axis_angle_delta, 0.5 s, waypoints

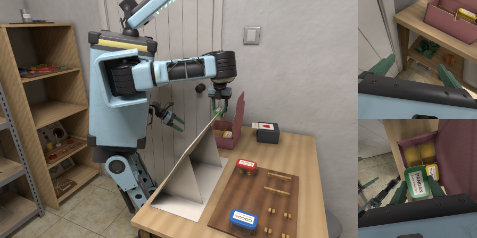R 456 37 988, 8 12 -99, 83 -56 0, 53. L 280 231 818, 79 -21 -57, -26 -97 0, 110. Base. Camera 67 -1059 1418, 14 91 -39, 99 -16 -3

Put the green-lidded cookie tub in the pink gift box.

right position: 1.1 2.9 -5.3; rotation: 0.29 -0.95 -0.13 0.2; gripper: 4.3
left position: 0.0 0.0 0.0; rotation: 0.59 -0.75 -0.31 0.2
base: 0.0 0.0 0.0
